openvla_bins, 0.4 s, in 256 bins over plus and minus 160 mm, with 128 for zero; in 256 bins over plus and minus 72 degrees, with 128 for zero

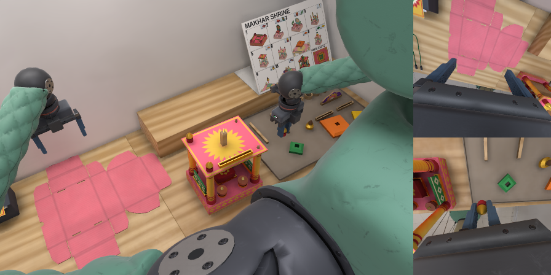R 271 -22 1179, 4 67 74, 78 -49 40, 21. L -425 8 994, 4 67 74, 83 -43 35, 110. Base. Camera 1043, -4 -67 -74

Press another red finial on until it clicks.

70 97 96 128 128 128 0 128 128 128 128 128 128 255 128 128 128
